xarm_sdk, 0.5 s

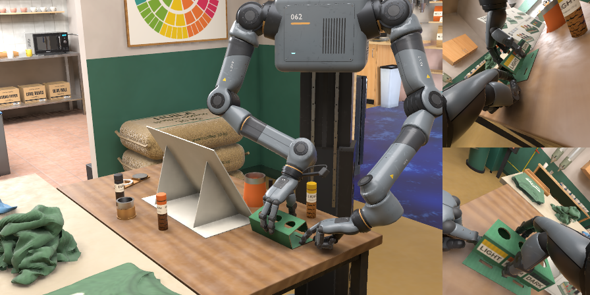R 399 -59 847, -1 -1 -100, 83 -56 0, 75, tips 17 1 125, 28 93 125, 6 92 125, -13 41 62. L 435 69 791, 1 -31 -95, -4 95 -31, 0, tips 35 -77 95, 30 -110 121, 6 -40 65, -13 -37 59. Base. Camera 1749 239 1459, -91 -32 -26, -32 95 -3
right.set_servo_cartesian([398.9, -58.7, 847.2, -179.9, 0.8, 56.3])
right.set_gripper_position(661)
right.move_thumb(17.0, 1.3, 125.1)
right.move_index(27.7, 92.6, 125.3)
right.move_middle(5.6, 92.4, 124.9)
right.move_ring(-13.3, 41.4, 61.6)
left.set_servo_cartesian([435.3, 69.4, 791.1, -162.0, 0.1, -177.7])
left.set_gripper_position(0)
left.move_thumb(35.0, -77.1, 94.7)
left.move_index(29.5, -110.0, 120.5)
left.move_middle(5.6, -40.0, 64.9)
left.move_ring(-13.0, -37.4, 59.3)
base.move(0.0, 0.0, 0.0)

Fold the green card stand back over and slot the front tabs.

right.set_servo_cartesian([391.4, -52.4, 839.5, -190.1, 0.9, 56.3])
right.set_gripper_position(406)
right.move_thumb(17.2, 18.5, 123.9)
right.move_index(26.5, 78.8, 125.0)
right.move_middle(5.6, 80.1, 123.3)
right.move_ring(-13.3, 41.3, 60.3)
left.set_servo_cartesian([434.4, 75.3, 779.5, -164.8, 0.2, -177.6])
left.move_thumb(35.1, -77.4, 94.3)
left.move_index(27.6, -88.2, 125.5)
left.move_middle(5.6, -39.9, 65.6)
left.move_ring(-12.8, -37.4, 59.2)
